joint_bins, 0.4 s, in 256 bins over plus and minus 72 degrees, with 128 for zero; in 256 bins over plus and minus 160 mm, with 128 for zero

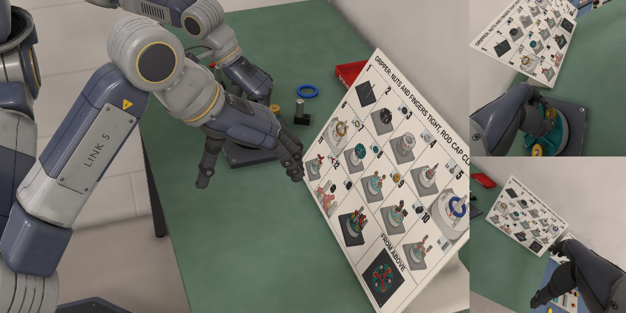R joints 90 71 -50 118 77 -99 15, 375 -380 327, 0 0 -100, 100 0 0, 96, tips 15 -12 123, 21 106 124, 4 106 125, -13 107 122, -28 104 102. L joints 38 58 -90 90 52 -53 10, 512 43 81, 0 0 -100, -72 70 0, 9, tips 15 -30 124, 15 -64 126, 7 -44 67, -10 -40 59, -21 -39 54. Torso joints 657. Base. Camera 199 -973 865, 20 74 -64, 96 -28 -2

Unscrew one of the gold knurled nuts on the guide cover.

128 128 128 128 128 128 128 255 128 128 128 128 128 128 128 128 128 128 128 128 128 128 128 123 119 131 136 91 110 179 0 128 128 128 128 128 128 128 127 126 127 127 127 128 128 127 128 128 128 128
